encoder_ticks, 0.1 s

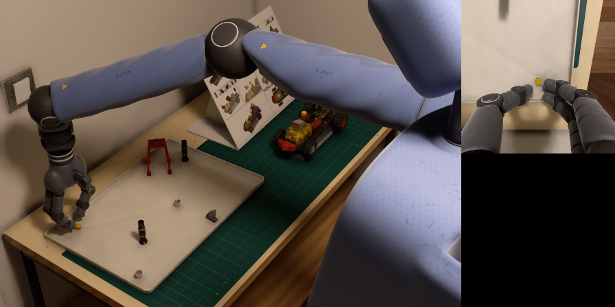R joints 93 -12 -125 47 -65 26 51, 928 189 45, 0 0 -100, -21 98 0, 18, tips 0 -21 177, 15 20 178, -15 19 178. Torso joints 780. Base. Camera -299 648 1151, 63 -50 -59, -62 -78 -1
3110,1909,625,2578,1312,2342,2633,18,0,-21,177,15,20,178,-15,19,178,780,0,0,2048

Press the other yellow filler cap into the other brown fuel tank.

3110,1911,626,2580,1312,2341,2633,18,0,-21,177,15,20,178,-15,19,179,780,0,0,2048
